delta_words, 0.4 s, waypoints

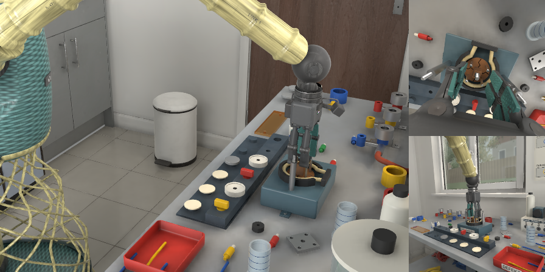R 247 631 1177, 1 100 0, -45 0 -89, 51. Camera 747, 0 45 90, 100 -1 0

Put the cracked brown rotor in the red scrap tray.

R down 18 tipaway 0
